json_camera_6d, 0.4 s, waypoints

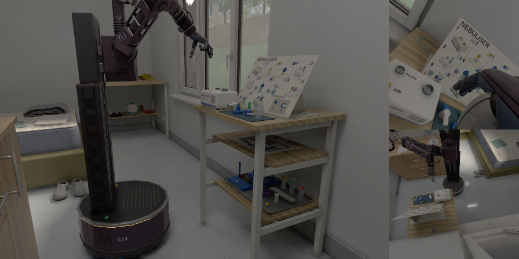R 31 -368 1335, 1 97 25, 98 -6 18, 81, tips 13 -11 103, 20 89 104, 5 90 105, -9 33 57, -18 32 50. Base. Camera 1024, -1 -97 -25
{"arm": {"position": [0.031, -0.368, 1.335], "rotation": [-0.188, -0.240, 0.952, 0.982, -0.057, 0.179], "gripper": 0.081, "thumb": [0.013, -0.011, 0.103], "index": [0.020, 0.089, 0.104], "middle": [0.005, 0.090, 0.105], "ring": [-0.009, 0.033, 0.057], "little": [-0.018, 0.032, 0.050]}, "base": [0.000, 0.000, 0.000]}

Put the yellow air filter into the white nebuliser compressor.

{"arm": {"position": [0.031, -0.367, 1.334], "rotation": [-0.188, -0.241, 0.952, 0.982, -0.057, 0.180], "gripper": 0.081, "thumb": [0.013, -0.010, 0.103], "index": [0.020, 0.089, 0.104], "middle": [0.005, 0.090, 0.105], "ring": [-0.009, 0.033, 0.056], "little": [-0.018, 0.032, 0.051]}, "base": [0.043, 0.035, -0.218]}
